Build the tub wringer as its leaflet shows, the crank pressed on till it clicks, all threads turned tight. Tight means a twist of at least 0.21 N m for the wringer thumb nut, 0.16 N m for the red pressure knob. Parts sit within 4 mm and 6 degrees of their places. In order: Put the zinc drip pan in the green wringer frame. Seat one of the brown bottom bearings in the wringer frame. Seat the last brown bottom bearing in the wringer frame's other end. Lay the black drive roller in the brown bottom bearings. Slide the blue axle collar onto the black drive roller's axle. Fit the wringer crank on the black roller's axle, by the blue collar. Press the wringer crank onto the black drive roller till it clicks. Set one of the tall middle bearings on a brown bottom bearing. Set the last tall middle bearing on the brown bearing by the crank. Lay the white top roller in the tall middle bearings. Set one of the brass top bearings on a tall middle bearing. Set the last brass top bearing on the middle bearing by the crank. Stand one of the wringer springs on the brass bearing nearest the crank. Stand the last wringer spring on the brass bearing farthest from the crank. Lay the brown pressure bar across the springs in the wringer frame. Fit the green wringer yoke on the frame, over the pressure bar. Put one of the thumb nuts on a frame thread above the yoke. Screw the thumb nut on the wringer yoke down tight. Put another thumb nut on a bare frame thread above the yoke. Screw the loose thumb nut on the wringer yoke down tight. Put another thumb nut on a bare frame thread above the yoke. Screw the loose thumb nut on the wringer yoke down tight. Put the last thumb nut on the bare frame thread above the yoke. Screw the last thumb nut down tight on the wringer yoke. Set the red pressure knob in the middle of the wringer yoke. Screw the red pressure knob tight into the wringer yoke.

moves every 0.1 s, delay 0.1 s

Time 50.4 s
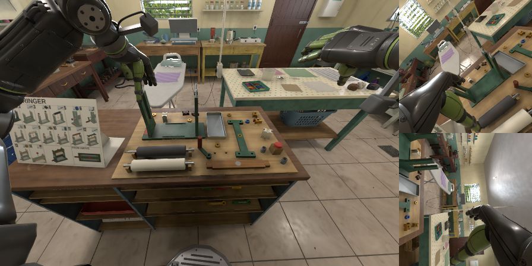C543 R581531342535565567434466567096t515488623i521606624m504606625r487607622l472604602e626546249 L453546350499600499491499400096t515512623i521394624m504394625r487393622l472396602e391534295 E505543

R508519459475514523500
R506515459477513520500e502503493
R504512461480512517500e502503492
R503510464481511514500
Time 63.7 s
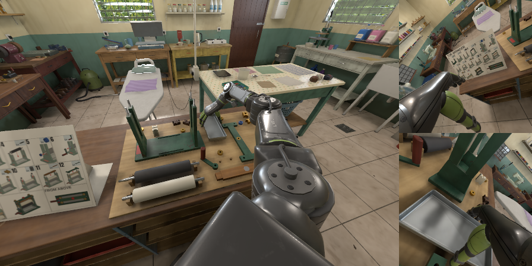C543 R515624407501600500402501479096t515486622i521602625m504601626r487600621l472597606e553562345 L379545224500600500552500415096t515512623i521394624m504394625r487393622l472396602e389545145 E453542

Ri499478502m500488500r500492501
Rm500487500
Ri500477503r501492501
Rt500540503
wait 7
Rt499540503
hold
hold
hold
hold
Rt498539503m501487500l501499501
hold
hold
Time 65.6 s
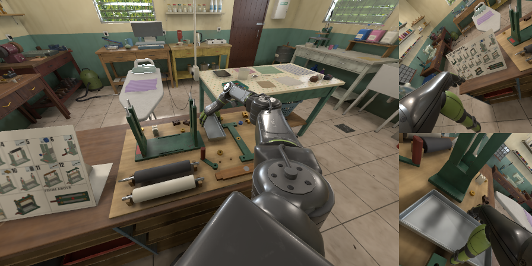C543 R514623407501600499402501479096t516489623i521601625m504600626r487600621l472597606e553562345 L379545224500600500552500415096t515512623i521394624m504394625r487393622l472396602e389545146 E453542

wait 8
Rm500486500r500491501l499501500
hold
hold
hold
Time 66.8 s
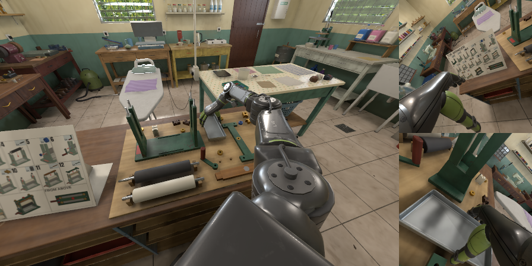C543 R514624407501600499402501479096t515489623i521601625m504600626r487600621l472596606e553562345 L379545224500600500552500415096t515512623i521394624m504394625r487393622l472396602e389545146 E453542

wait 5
R501490497t497538503r501491501
R501480495500502500500
R501475487500507500500
R502477478500512500500
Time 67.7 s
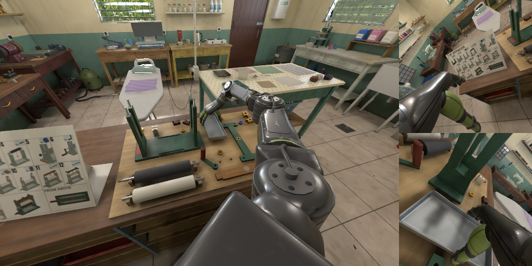C543 R515620406501600499402501480096t514489623i521600625m504600626r487600621l472596606e556560344 L379545224500600500552500415096t515512623i521394624m504394625r487393622l472396602e389545145 E453542

R502478471500514500500
R502477465500517500500t499538503i500478502
R502474460499521500500
R502472455499523501500
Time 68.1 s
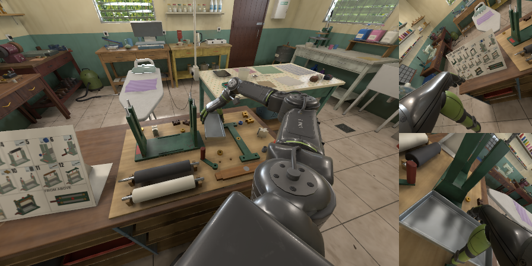C543 R515611395503600500400503501096t514488623i521600625m504600626r487600621l472596606e575555334 L380545224500600500552500415096t515512623i521394624m504394625r487393622l472396602e389545145 E453542

R501471453499524501500
R502471452499524500500e533495464
R502471452499524500500
R501472453499525500500t500538503i499479502
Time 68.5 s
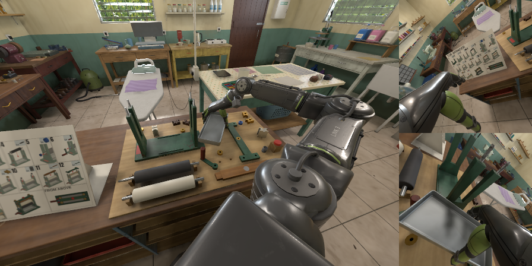C543 R516600376502600499407503536096t514488623i521600625m504600626r488600621l472596606e592550318 L379545224500600500552500415096t515512623i521394624m504394625r487393622l472396602e389545146 E453542

R500473453498525499500
R493475454498526500500
R485478457498527500500
R478486469498523499500
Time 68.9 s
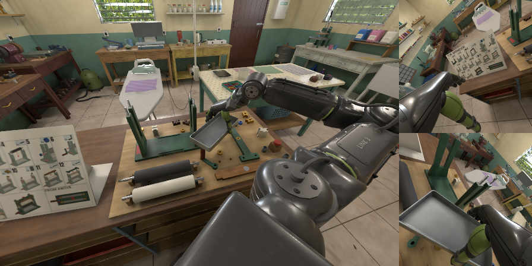C543 R516588356502600498427503568096t514488623i521600625m504600626r487600621l472596606e600548307 L379545224500600500552500415096t515512623i521394624m504394625r487393622l472396602e389545146 E453542

R475495483498517499500t501538503
R482500493499509500500
R493500498499503500500
hold
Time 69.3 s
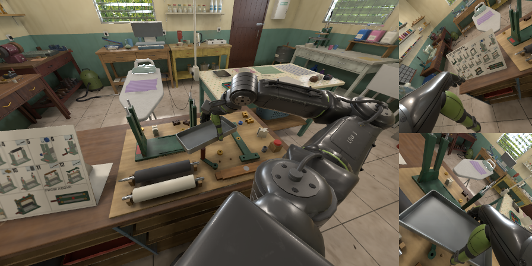C543 R508585347502600497447504585096t515488623i521600625m504600626r487600621l472596606e595548316 L379545224500600500552500415096t515512623i521394624m504394625r487393622l472396602e389545146 E453542

hold
hold
B502504498
R499499500 B505513492
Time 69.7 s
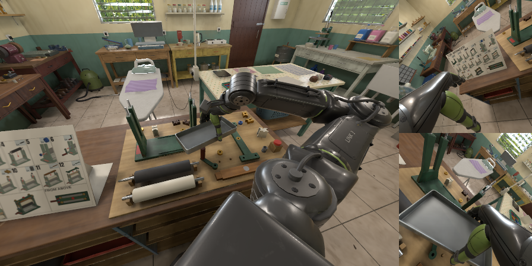C543 R507585347502600496447504585096t515488623i521600625m504600626r487600621l472596606e594548316 L379545224500600500552500415096t515512623i521394624m504394625r487393622l472396602e389545146 E453542

B510524486
B515534480
B520544475
B523551470
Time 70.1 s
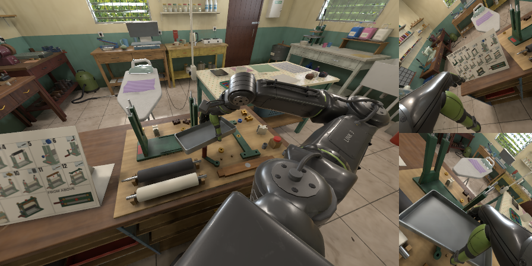C543 R506585347502600496447504585096t515488623i521600625m504600626r487600621l472596606e592548316 L379544224499600500552500415096t515512623i521394624m504394625r487393622l472396602e387545144 E453542

B525556467
B527558465
B527559464
B526558465
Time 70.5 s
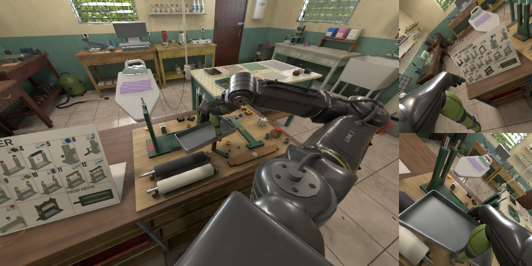C542 R507585347502600496447504585096t515488623i521600625m504600626r487600621l472596606e594548317 L379545224500600500552500415096t515512623i521394624m504394625r487393622l472396602e389545146 E453542

B525555467
B523550470
B519543474
Rt499537503l499499500 B515534480
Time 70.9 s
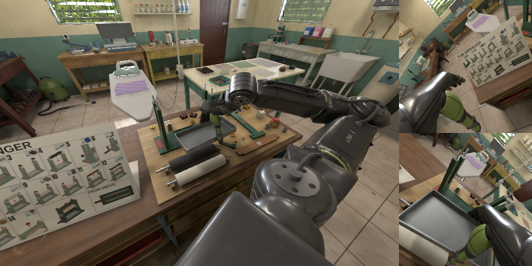C542 R507585347503600496447504585096t515488623i521600625m504600626r487600621l472596606e595548317 L380545224500600500552500415096t515512623i521394624m504394625r487393622l472396602e389545146 E453542

B511525486
B506514492
hold
hold
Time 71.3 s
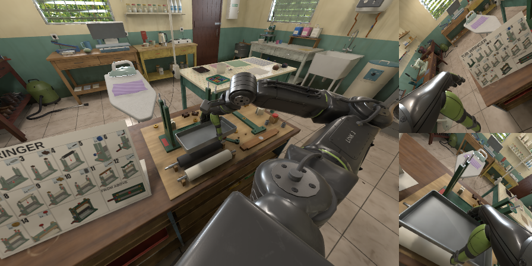C542 R508585348503600496447505585096t515488623i521600625m504600626r487600621l472596606e596548316 L380545225500600500552500415096t515512623i521394624m504394625r487393622l472396602e390545147 E453542

hold
hold
hold
hold
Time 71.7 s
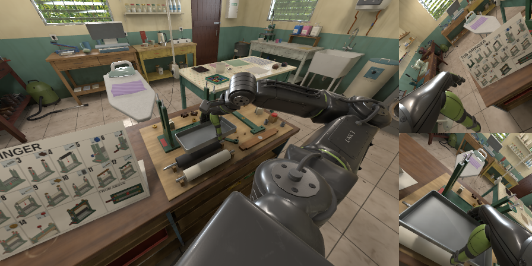C543 R507585347502600496447505585096t515488623i521600625m504600626r487600621l472596606e593548316 L379545224500600500552500415096t515512623i521394624m504394625r487393622l472396602e388545145 E453542

hold
hold
hold
R498504507
